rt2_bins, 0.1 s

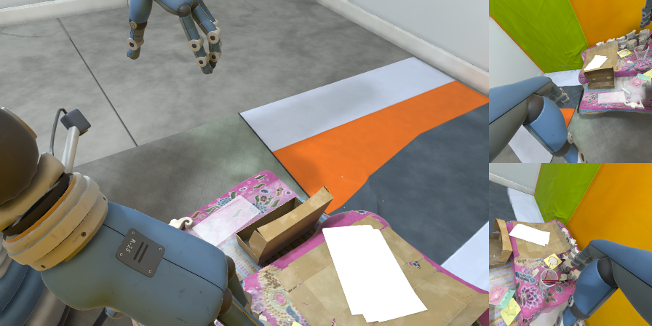R 686 -79 250, 0 0 -100, 100 0 0, 154, tips 26 -17 196, 37 167 199, 7 168 200, -22 168 194. L 458 482 304, 0 0 -100, -100 0 0, 154, tips 26 17 196, 37 -167 198, 7 -168 200, -22 -169 194. Camera 787 -277 741, -13 72 -69, 97 23 5

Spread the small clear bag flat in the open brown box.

0 125 130 129 128 128 128 0 128 128 128 128 128 128 128 128 128 128 128 128 125 130 128 128 128 128 0 128 128 128 128 128 128 128 128 128 128 128 128
